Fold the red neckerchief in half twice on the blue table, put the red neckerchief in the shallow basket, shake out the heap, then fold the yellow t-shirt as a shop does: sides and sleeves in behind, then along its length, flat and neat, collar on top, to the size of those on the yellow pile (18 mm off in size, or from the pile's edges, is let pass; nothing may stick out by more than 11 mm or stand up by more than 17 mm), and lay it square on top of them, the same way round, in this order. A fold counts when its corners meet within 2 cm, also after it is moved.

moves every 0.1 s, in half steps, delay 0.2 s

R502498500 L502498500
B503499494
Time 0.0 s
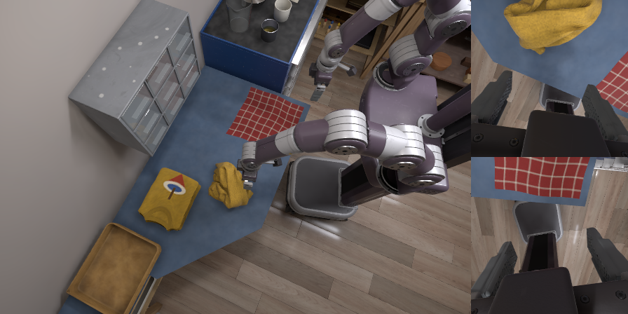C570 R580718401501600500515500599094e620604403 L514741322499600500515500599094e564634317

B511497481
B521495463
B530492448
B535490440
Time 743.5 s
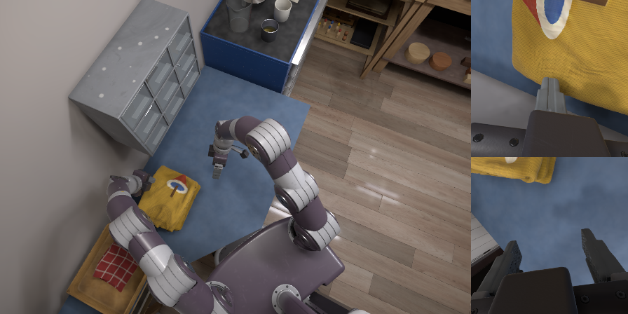C570 R482756331481593469507532594081e522647317 L414773329519592535461540417000e438673270

L524514522
L511518508
L503518502
L500518500
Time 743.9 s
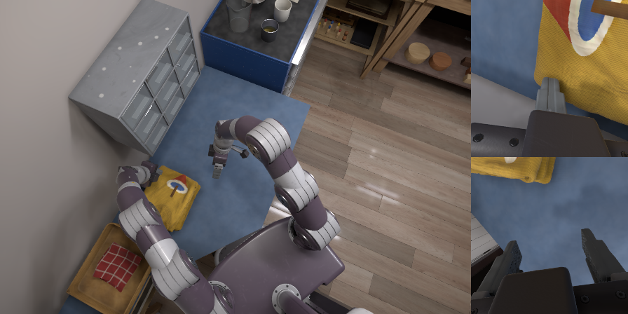C570 R483756332481593469507532594081e522647317 L420775336519592535461540417000e440677274

L501518498
L501514498
L501512498
L503510500
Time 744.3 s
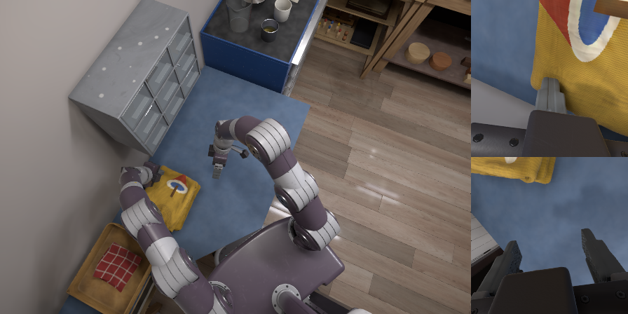C570 R482756331481593469507532594081e522647317 L420779336519592535461540417000e440680275

L503506500
hold
hold
hold
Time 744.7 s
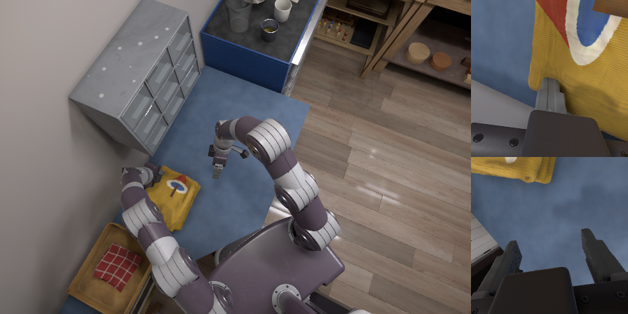C570 R483756331481593469507532594081e522647317 L420780337519592535461540417000e439681275

hold
L502492497
L502480497
L501468498
L502460497
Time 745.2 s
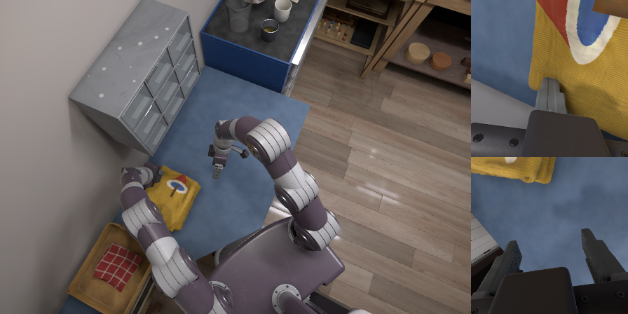C570 R482756332481593469507533594081e522647317 L420778336519592535461540417000e440679274

L512464489
L521470483
L534474475
L541478470
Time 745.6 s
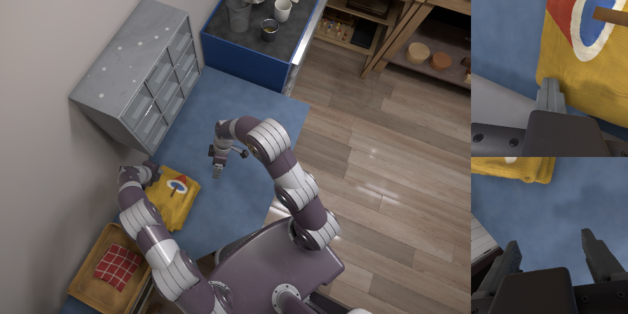C570 R482756331481593469507532594081e522647317 L422771335519592536461540417000e442672273

L542482468
L536486474
L522494486
L509498494
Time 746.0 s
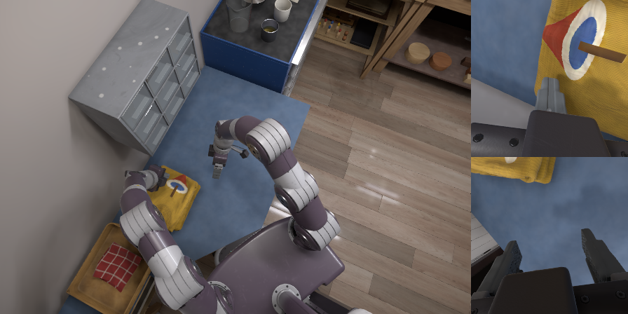C570 R483756331481593469507532594081e522647317 L430768329519592536461540417000e446664269

hold
hold
hold
hold
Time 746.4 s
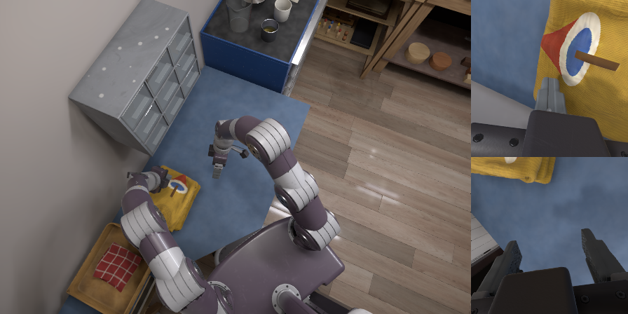C570 R482756331481593469507532594081e522647317 L431768328519592535461540417000e447663269

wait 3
L521498488
L542498478
L554500475
L558504473
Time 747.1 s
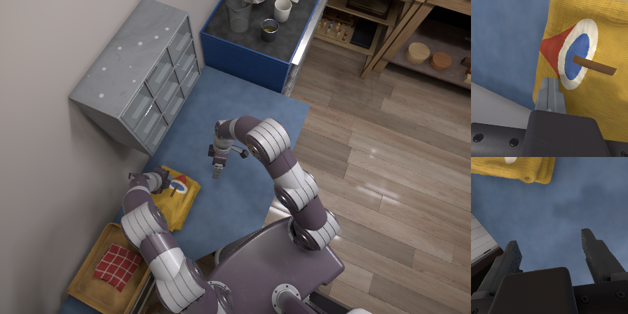C570 R482756331481593469507532594081e522647317 L437768325519591536461540417000e449661268

L556506473
L554506475
L547508479
L539512483
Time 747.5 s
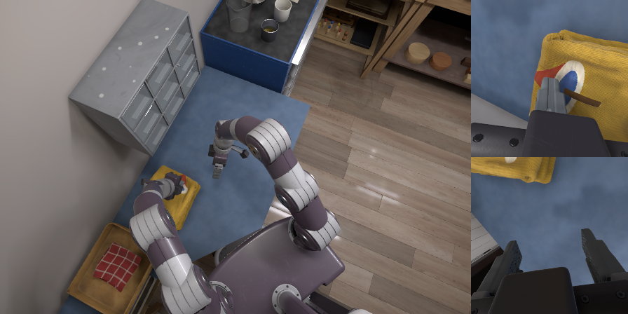C570 R483756332481593469507533594081e522647317 L447769321519592536461540417000e455658267

L527520490
L516526494
L510524497
L504518498
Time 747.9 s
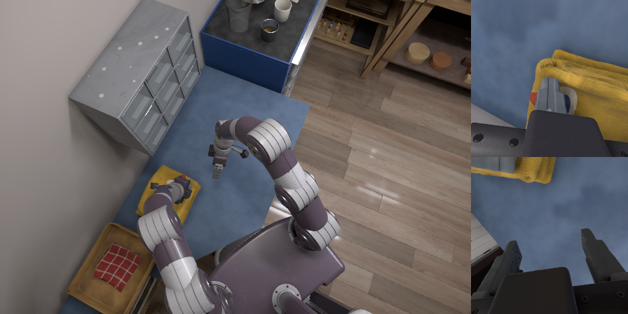C570 R483756331481593469507532594081e522647317 L453773319519592535461540417000e458661267

L501516498
L501516498
L501514498
L501512498
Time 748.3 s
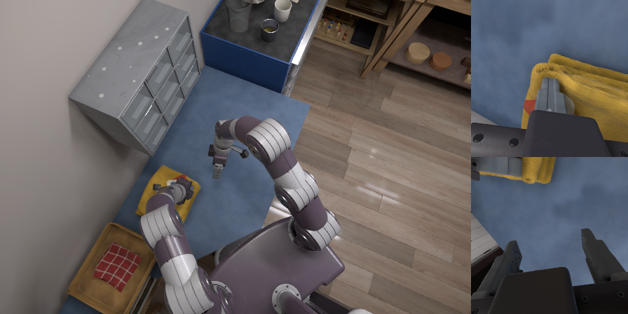C570 R483756331481593469507532594081e522647317 L454778319519592535461540417000e458664268

L501510498
L502508501
L501504498
L501502498
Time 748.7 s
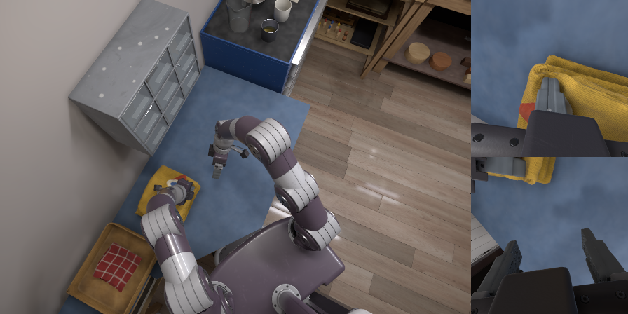C570 R483756331481593469507532594081e522647317 L454780319519591535461540417000e457666269

L501502498
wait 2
L501500498
L501488498
L501476498
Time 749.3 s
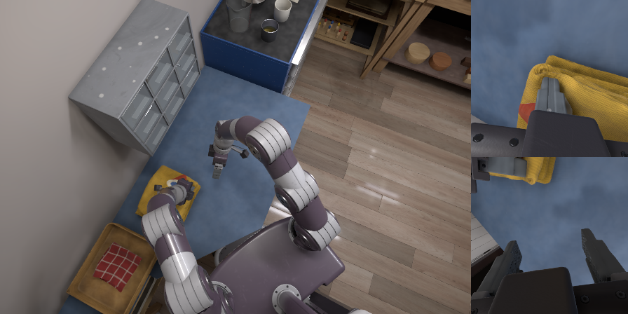C570 R483756331481593469507532594081e522647317 L454780319519591535461540417000e457666269

L501468498
L499466494
L495474482
L490482473
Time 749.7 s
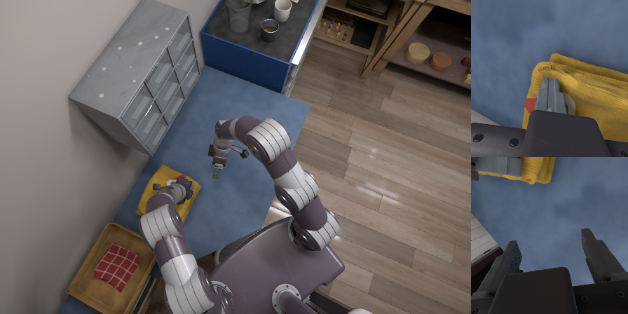C570 R483756332481593469507532594081e522647317 L454775318519592535461540417000e458661267

L485492465
L484496464
L490506473
L496516485
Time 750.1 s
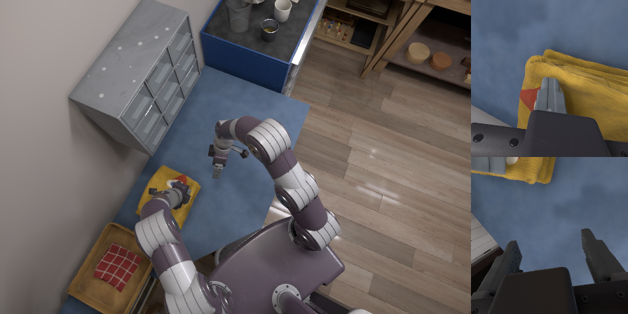C570 R483756331481593469507533594081e522647317 L451772312519591536461540417000e456658263

L497520493
L500520497
L501518498
L501516498
